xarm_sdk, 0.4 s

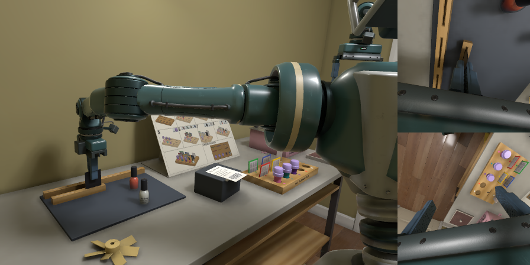R 411 -69 379, 0 0 -100, 0 100 0, 110. L 236 729 68, 1 0 -100, -66 -75 0, 3. Base. Camera -521 349 414, 97 8 -24, 9 -99 5
right.set_servo_cartesian([410.9, -68.6, 378.7, 180.0, 0.0, -180.0])
right.set_gripper_position(850)
left.set_servo_cartesian([236.1, 729.0, 67.7, -179.8, -0.3, -41.4])
left.set_gripper_position(25)
base.move(0.0, 0.0, 0.0)

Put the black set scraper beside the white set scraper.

right.set_servo_cartesian([410.7, -68.4, 378.6, 180.0, 0.0, -180.0])
left.set_servo_cartesian([235.7, 729.2, 72.7, -179.7, -0.3, -41.4])
left.set_gripper_position(3)
